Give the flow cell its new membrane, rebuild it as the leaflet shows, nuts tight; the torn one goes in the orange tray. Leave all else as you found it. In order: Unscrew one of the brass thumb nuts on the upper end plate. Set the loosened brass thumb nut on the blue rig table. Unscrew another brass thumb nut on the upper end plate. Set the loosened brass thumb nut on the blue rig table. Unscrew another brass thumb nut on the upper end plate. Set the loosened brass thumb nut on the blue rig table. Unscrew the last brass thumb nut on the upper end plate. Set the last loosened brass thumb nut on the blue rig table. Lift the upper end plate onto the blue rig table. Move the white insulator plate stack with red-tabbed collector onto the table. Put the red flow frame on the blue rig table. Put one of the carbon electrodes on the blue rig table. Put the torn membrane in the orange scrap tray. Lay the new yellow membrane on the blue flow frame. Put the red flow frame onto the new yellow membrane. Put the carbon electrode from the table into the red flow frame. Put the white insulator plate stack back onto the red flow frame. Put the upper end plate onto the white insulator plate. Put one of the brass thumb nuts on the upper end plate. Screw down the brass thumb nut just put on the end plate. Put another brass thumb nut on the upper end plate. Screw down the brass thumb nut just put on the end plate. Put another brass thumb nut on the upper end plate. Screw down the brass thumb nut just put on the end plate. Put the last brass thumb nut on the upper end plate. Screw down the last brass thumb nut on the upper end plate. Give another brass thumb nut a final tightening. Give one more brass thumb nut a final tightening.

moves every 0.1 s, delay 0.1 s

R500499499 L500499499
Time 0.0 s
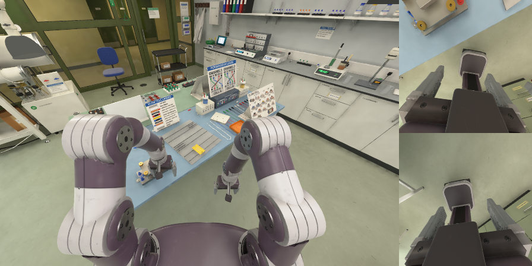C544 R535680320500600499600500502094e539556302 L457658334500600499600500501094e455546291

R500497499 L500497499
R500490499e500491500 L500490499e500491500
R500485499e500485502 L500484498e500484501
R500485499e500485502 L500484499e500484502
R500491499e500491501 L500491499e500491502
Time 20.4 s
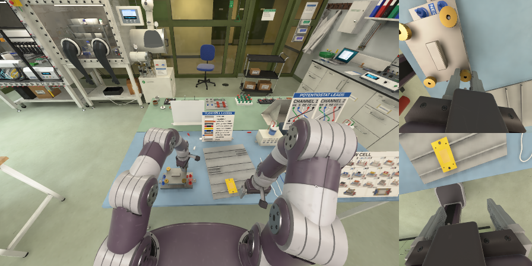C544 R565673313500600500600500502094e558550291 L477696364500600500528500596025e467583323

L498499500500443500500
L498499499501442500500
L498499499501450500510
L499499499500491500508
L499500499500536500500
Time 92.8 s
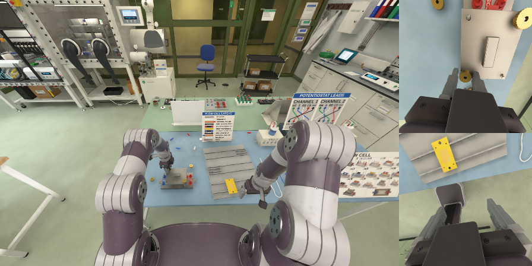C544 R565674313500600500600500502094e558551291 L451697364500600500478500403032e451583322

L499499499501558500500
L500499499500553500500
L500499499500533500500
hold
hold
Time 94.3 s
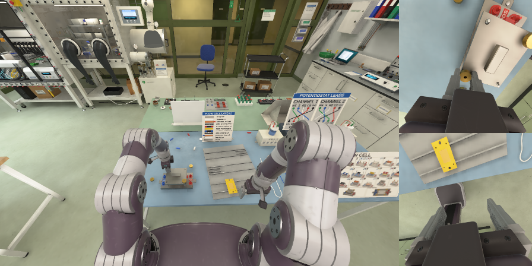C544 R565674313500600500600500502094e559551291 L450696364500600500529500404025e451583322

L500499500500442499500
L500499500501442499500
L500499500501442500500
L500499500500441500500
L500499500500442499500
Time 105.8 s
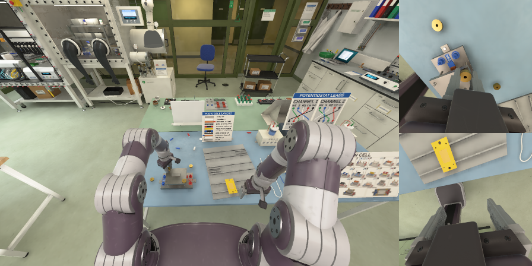C544 R565674313500600500600500502094e558551290 L450696364500600499544501590024e451583322

L499498500501443500500
L499498500501443500500
L499497500501442500500
L499497499501443500500
L499498499501444500500
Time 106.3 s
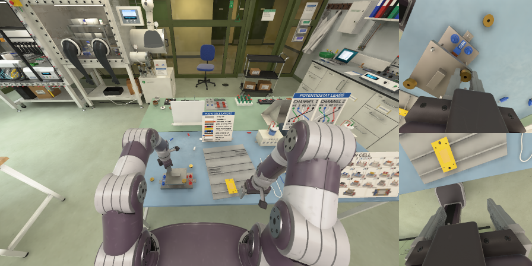C544 R565674313500600500600500502094e558551290 L450696364500600500439501580024e451582322

L500499499500447500500
L500499499500467500500
hold
L500499499500499500500
hold
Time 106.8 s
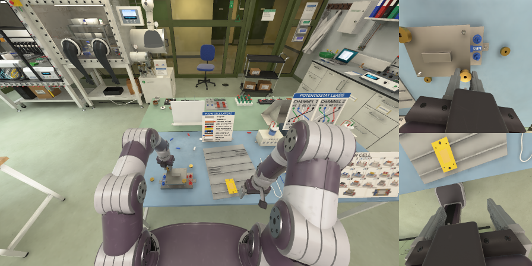C544 R565674313500600500600500502094e559551290 L450695364500600500402500519024e451582322

L500498499500503500500
L500493499500517500500
L500486499500532500500
L503482502500535500500
L507482506500533500500
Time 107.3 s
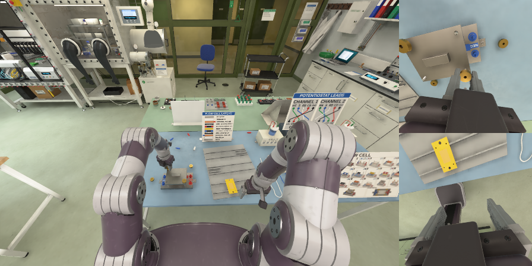C544 R565674313500600500600500502094e559551290 L451692364500600500410500543024e451580321

L509489508500539500500
L510496510500547500500
L510499510500551500500
L510499511500551500500
L511500511500552500500
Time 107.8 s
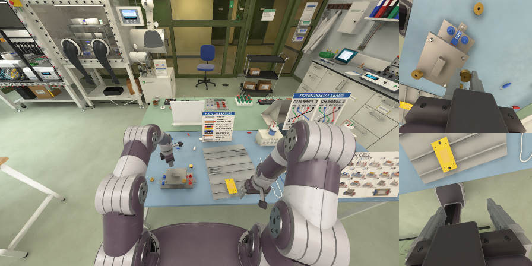C544 R565674313500600500600500502094e558551290 L455688369500600500470500595024e454579321

L511500510500551500500
L511499511501551500500
L511500511500552500500
L511500511500552500500
L511500511501551500500
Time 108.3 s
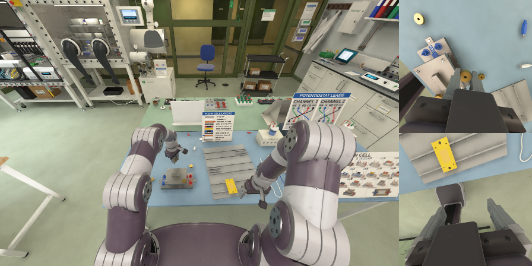C544 R565674313500600500600500502094e558551290 L462688376500600499564501577024e458584324

L509503509501551500500
L508507507500548500500
L506523506500529500500
L504539504501510500500
L501544502
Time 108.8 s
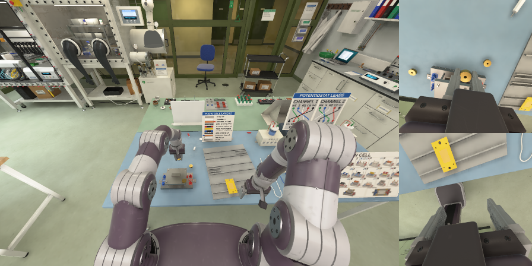C544 R565674313500600500600500502094e558551291 L466694381500600499600500503024e460592328

Re500500500 L500540500e501530509
L500532498
L500523498
L499516499
L499512499
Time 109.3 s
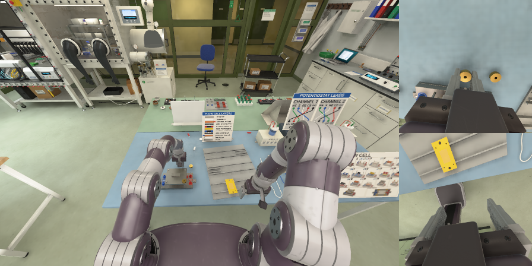C544 R565674312500600500600500502094e558551290 L467714381500600500600500502024e461607332

L500506499
hold
hold
L500500499500500500513
L500499499
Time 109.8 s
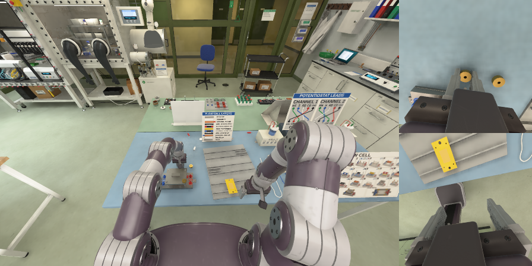C544 R565674313500600500600500502094e558551290 L467717382500600500600500502024e461610332

hold
L499498499
hold
hold
L500499499
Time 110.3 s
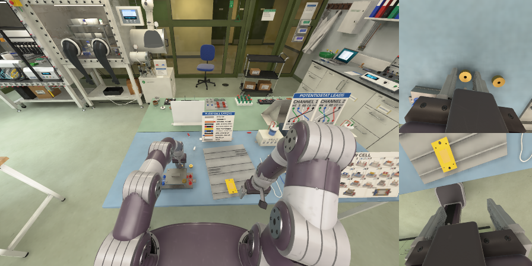C544 R565674313500600500600500502094e558551290 L467717381500600500600500502037e461610332

hold
L500497499
L500487499
L500475499
L499463499
L499456498
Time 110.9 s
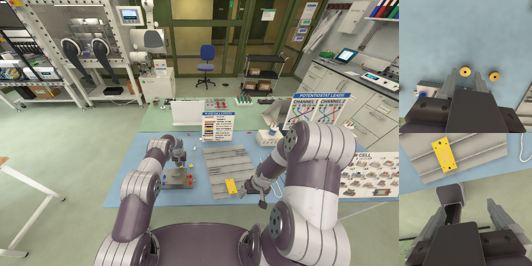C544 R565674312500600500600500502094e558551290 L467709381500600500600500502037e461605331

L501454495499503500500
L502457491499509500500
L503472485499527500500
L505488480499544501500
L507496476499551501500
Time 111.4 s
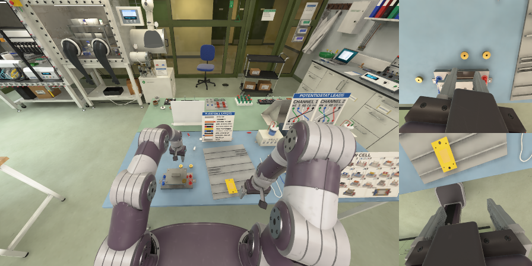C544 R565674313500600500600500502094e558551290 L468690377500600500596500472037e461586326

L507498474499553500500
L507498474500553500500
L507498474500552501500
L506499473499552501500
L507499473499553500500
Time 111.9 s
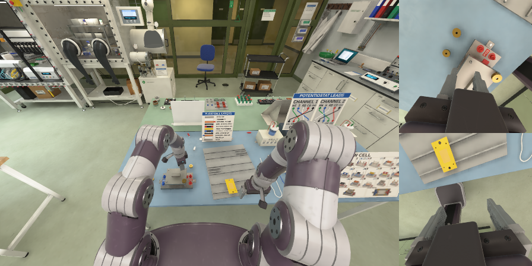C544 R565674313500600500600500502094e558551290 L472689363499600501528501404037e464578320

L507499474500554500500
L507499474500553500500
L507499473500552500500
L506500475500551500500
L505507479500542501500
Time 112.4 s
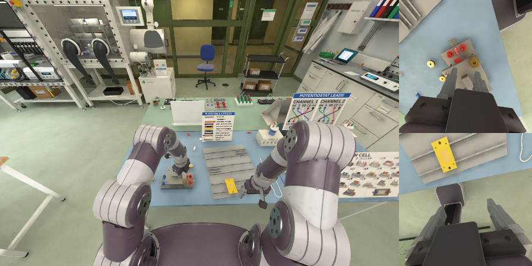C544 R565674313500600500600500502094e558551291 L476689349500600501432501426037e467572314

L504513483499534501500
L502514491499529500500
L501513497500527499500
L500510499500523500500
L499507499500518500500
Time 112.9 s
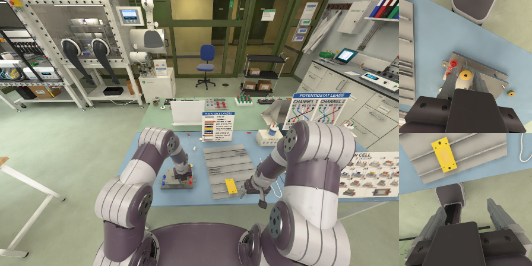C544 R565674313500600500600500502094e558551291 L478696343500600500402500479037e469575314

L499504499500510500500
L499501499501503500500
L500499499
hold
L499499499500496500478
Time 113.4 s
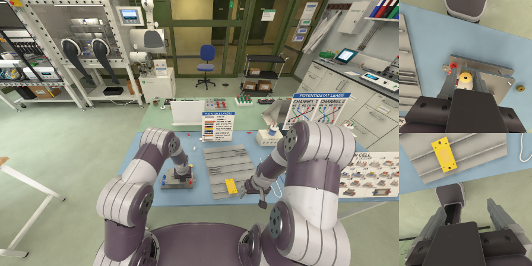C544 R565674313500600500600500502094e558551291 L478697343500600501400500492037e470576315

L499499499500475499500
L500498500500453499500
L500498500500443499500
L500498500500442499500
L500498499500441500500
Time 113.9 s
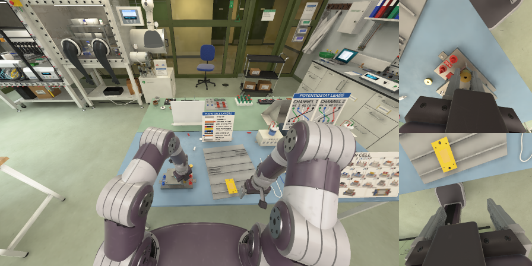C544 R565674313500600500600500502094e558551290 L478697343500600500429500430024e470576315

L500498500500440500500
L500498500500440499500
L500498500500441499500
L500498500500440499500
L500498500500440499500
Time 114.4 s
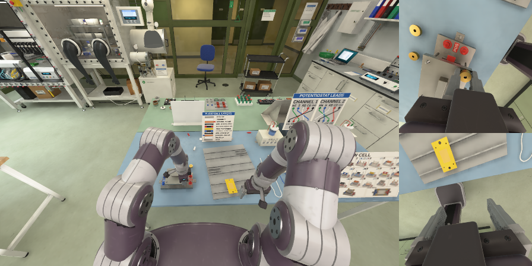C544 R565674313500600500600500502094e558551291 L477697343500600500532500405024e470576315

L500498500500441500500
L500498500500440500500
L500498500501440499500
L500498500501441499500
L500498500500441499500
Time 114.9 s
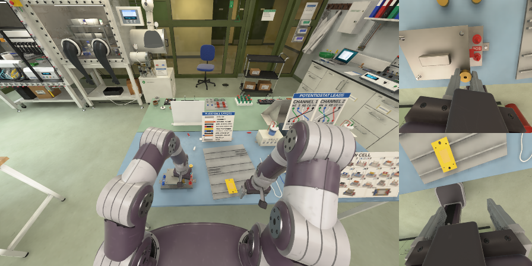C544 R565674313500600500600500502094e558551291 L478697343500600500599500488024e470576315

L500498500500440499500
L500498500501441500500
L499499500501441500500
L499499500501441499500
L499498500500440499500
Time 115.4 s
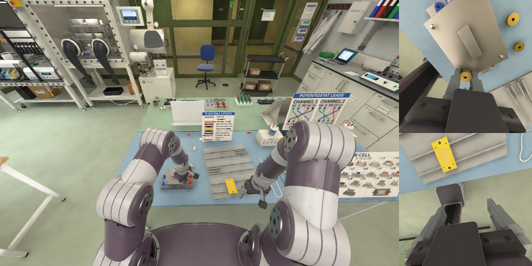C544 R565674313500600500600500502094e558551291 L478697343500600499555501584024e469576315

L499499500500440500500
L499499500501441500500
L499498500501442500500
L499498500500450500510
L499499500500490500509
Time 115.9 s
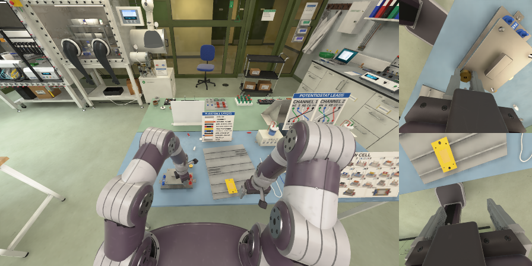C544 R565674313500600500600500502094e558551291 L478697344500600499450501587024e469576315

L499499499501534500500
L499499498501555500500
L500499498500558501500
L500500498500557501500
L499500499500558500500
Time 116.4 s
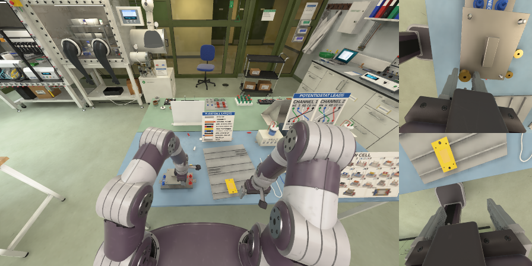C544 R565674313500600500600500502094e558551291 L478697344500600500519500598033e469576315

L499499499500558500500
L499499499500558500500
L500499499500559500500
L500499499500558501500
L499499499500558501500
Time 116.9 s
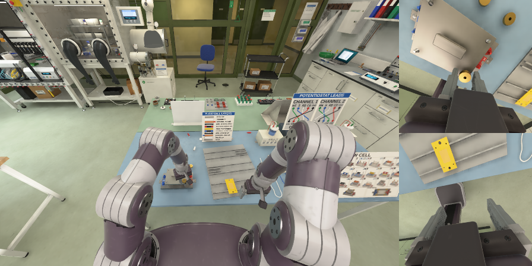C544 R565674313500600500600500502094e558551291 L478697344500600500597500525033e469576315

L499499499500558500500
L500500499500557500500
L500500499500558501500
L499499499500559501500
L499499499500559500500
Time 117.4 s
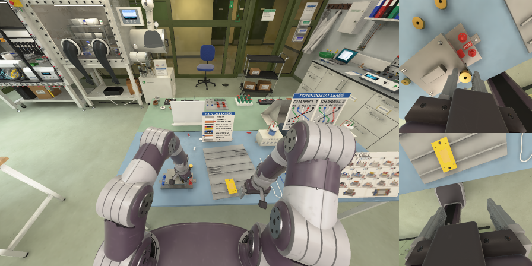C544 R565674313500600500600500502094e558551291 L478697344500600500565500424033e470576315

L499499499500558500500
L500499499501558500500
L500499499501558500500
L499499499500558501500
L499499499500559501500
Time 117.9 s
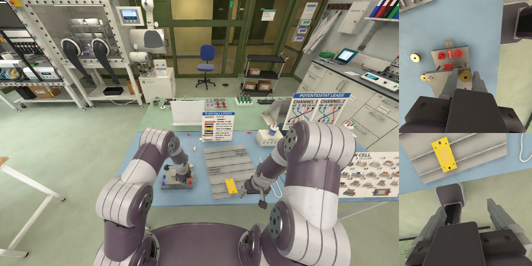C544 R565674313500600500600500502094e558551291 L478697344500600500460500408033e469576315

L500500499500558500500
L500500499500558500500
L499499499500553500500
L499499499500533500500
L500499499501511500500
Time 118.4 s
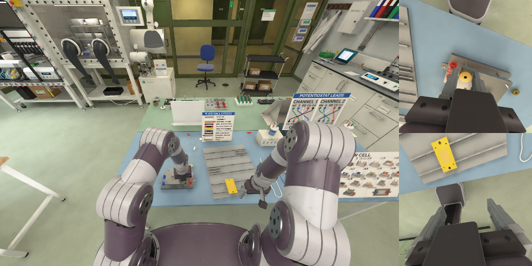C544 R565674313500600500600500502094e558551291 L478697344500600500401500488033e469576315

L500499499
hold
L499499499500495500486
L499499499500475499500
L499499499500453499500
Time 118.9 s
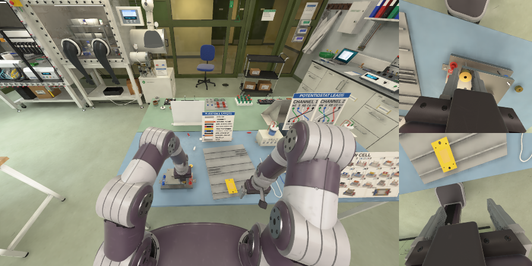C544 R565674313500600500600500502094e558551291 L478697344500600500401500485025e469576315

L500499499500443500500
L500499499500442500500
L500499500500441499492
L500499500500441499504
L500499500500442500500
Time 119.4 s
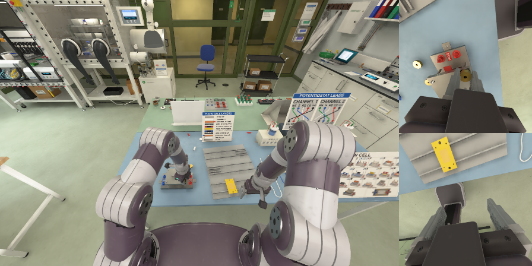C544 R565674313500600500600500502094e558551291 L478697344500600500466500406024e469576315

L500499500500441500500
L500499500500442499500
L500499500500441499500
L500499500501442499500
L500499500501442499500
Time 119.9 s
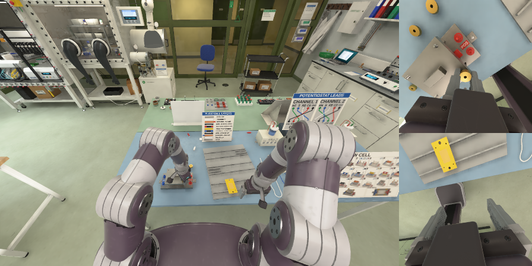C544 R565674313500600500600500502094e558551291 L477697343499600500571500430024e469576315

L500499500500442499500
L500499500500442499500
L500499500500443499500
L500499500500442499500
L499499500501441499500
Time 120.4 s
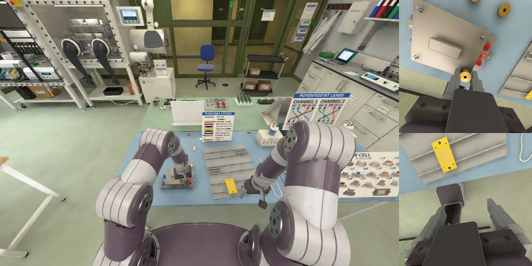C544 R565674313500600500600500502094e558551291 L478697343500600499595501532024e469576315

L499499500501442500500
L499499500500442500500
L499499500501442499500
L499499500501442500500
L499499500500442500500
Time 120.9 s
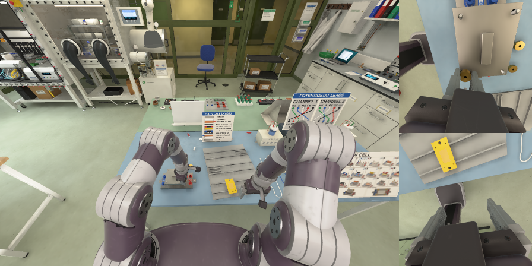C544 R565674313500600500600500502094e558551291 L478697344500600499512501599024e469576315

L499499500501441500500
L499499500501450500510
L499499500500491500508
L499500499500536500500
L499500498501555500500
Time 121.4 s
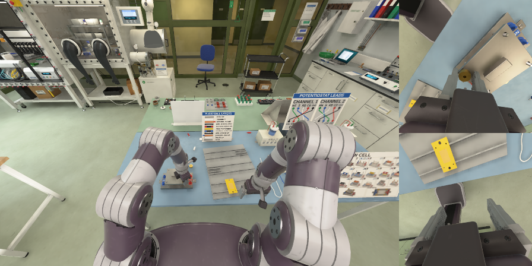C544 R565674313500600500600500502094e558551291 L478697344500600499454501589032e469576315

L500499498501558500500
L500499499500559500500
L499499499500558501500
L499499499500558501500
L500499499500558500500
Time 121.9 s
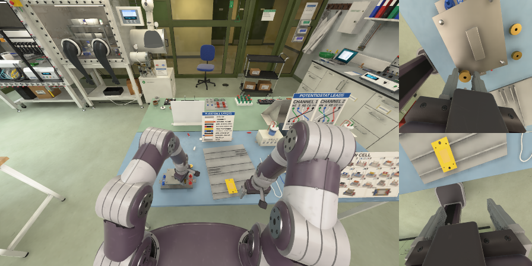C544 R565674313500600500600500502094e558551291 L478697344500600500560500580032e469576315

L500499499500558500500
L499499499500558500500
L499500499500558500500
L499500499500557501500
L500499499500559501500
